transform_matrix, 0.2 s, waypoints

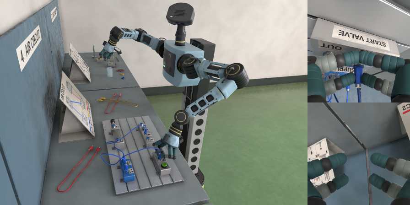R 486 -329 1115, 43 -25 -87, 52 86 0, 29, tips 19 -23 109, 19 23 109, -19 23 109, -19 -23 109. L 336 525 873, 51 22 -83, -38 93 1, 0, tips 19 5 107, 19 -5 107, -19 -12 107, -19 10 106. Base. Camera 649 1294 1586, -29 -84 -45, -95 31 4
right matrix: -0.742 0.516 0.427 0.486 0.450 0.856 -0.253 -0.329 -0.496 0.004 -0.868 1.115; gripper: 0.029; thumb: 0.019 -0.023 0.109; index: 0.019 0.023 0.109; middle: -0.019 0.023 0.109; ring: -0.019 -0.023 0.109
left matrix: -0.771 -0.377 0.514 0.336 -0.304 0.926 0.222 0.525 -0.559 0.015 -0.829 0.873; gripper: 0.000; thumb: 0.019 0.005 0.107; index: 0.019 -0.005 0.107; middle: -0.019 -0.012 0.107; ring: -0.019 0.010 0.106
base: 0.000 0.000 0.000

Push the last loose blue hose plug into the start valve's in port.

right matrix: -0.743 0.516 0.426 0.487 0.449 0.856 -0.255 -0.329 -0.496 0.002 -0.868 1.115
left matrix: -0.775 -0.377 0.507 0.338 -0.308 0.926 0.219 0.525 -0.552 0.014 -0.834 0.860; thumb: 0.019 -0.003 0.100; index: 0.019 0.008 0.095; middle: -0.019 0.004 0.095; ring: -0.019 -0.005 0.095
